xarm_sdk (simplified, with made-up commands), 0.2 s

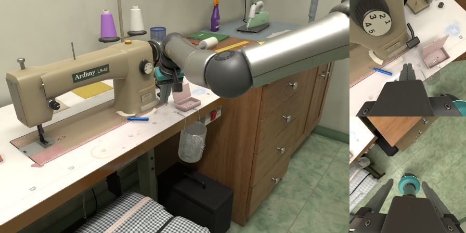R 396 61 322, 0 0 -100, 0 -100 0, 80. L 373 568 103, 46 13 -88, 28 -96 1, 0. Camera -506 598 502, 88 -6 -47, -8 -100 -1
right.set_servo_cartesian([396.0, 61.1, 321.5, 180.0, 0.0, 0.0])
right.set_gripper_position(850)
left.set_servo_cartesian([372.5, 568.4, 103.2, 179.5, -28.7, 16.7])
left.set_gripper_position(1)

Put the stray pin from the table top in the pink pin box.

right.set_servo_cartesian([396.1, 61.0, 321.5, 180.0, 0.0, 0.0])
left.set_servo_cartesian([398.3, 523.2, 106.2, 179.2, -28.3, 12.8])
left.set_gripper_position(0)
